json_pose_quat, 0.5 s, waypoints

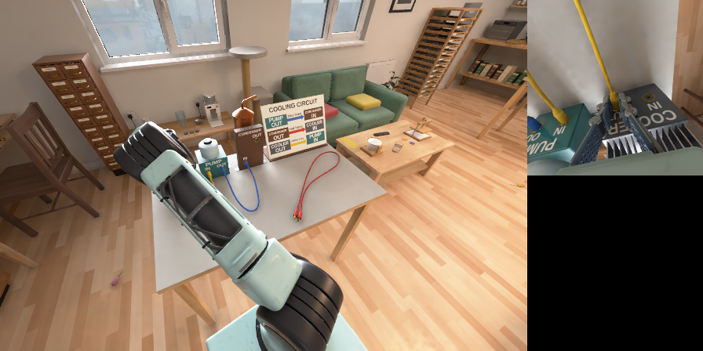R 733 83 66, 28 -4 -96, 14 99 0, 16. Base. Camera -12 93 703, 62 -38 -69, -52 -85 0
{"arm": {"position": [0.733, 0.083, 0.066], "rotation": [0.144, 0.072, 0.987, -0.008], "gripper": 0.016}, "base": [0.000, 0.000, 0.000]}

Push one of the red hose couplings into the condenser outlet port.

{"arm": {"position": [0.733, 0.083, 0.067], "rotation": [0.149, 0.076, 0.986, -0.011], "gripper": 0.029}, "base": [0.001, 0.000, -0.001]}
